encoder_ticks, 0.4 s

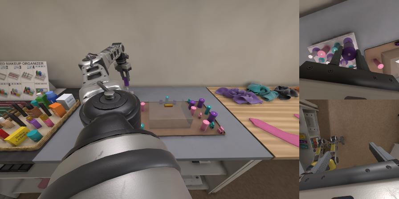R joints 17 136 2 96 138 -104 6, 281 -412 1223, 0 0 -100, 0 -100 0, 110. L joints 88 105 -79 43 87 -89 -21, 125 796 966, 10 9 -99, 67 -74 1, 36. Torso joints 383. Base. Head 71 36. Camera 68 83 1273, 26 77 -58, 95 -32 0
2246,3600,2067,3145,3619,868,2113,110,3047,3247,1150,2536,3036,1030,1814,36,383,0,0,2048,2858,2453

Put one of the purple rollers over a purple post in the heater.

2246,3601,2067,3145,3620,868,2113,110,3055,3253,1118,2547,3050,1050,1820,0,383,0,0,2048,2858,2453
